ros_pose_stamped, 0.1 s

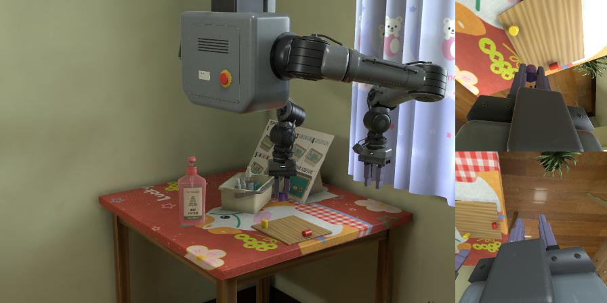R 440 -180 212, 0 0 -100, 15 -99 0, 29. L 272 74 145, 0 -1 -100, 77 -64 1, 21. Base. Camera -1212 -1383 815, 63 74 -24, 76 -65 0
right_pose: {position: {x: 0.4401, y: -0.1803, z: 0.2122}, orientation: {x: 0.997, y: 0.076, z: 0.002, w: 0.000}}
right_gripper: {position: 0.0295}
left_pose: {position: {x: 0.2720, y: 0.0740, z: 0.1449}, orientation: {x: 0.905, y: 0.426, z: 0.000, w: 0.003}}
left_gripper: {position: 0.0212}
base: {forward: 0.0000, left: 0.0000, turn_left: 0.000}

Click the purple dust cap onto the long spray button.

right_pose: {position: {x: 0.4403, y: -0.1801, z: 0.2119}, orientation: {x: 0.997, y: 0.076, z: 0.002, w: 0.001}}
left_pose: {position: {x: 0.2909, y: 0.1141, z: 0.1759}, orientation: {x: 0.888, y: 0.460, z: -0.001, w: 0.001}}
left_gripper: {position: 0.0000}
base: {forward: -0.0001, left: 0.0000, turn_left: 0.000}
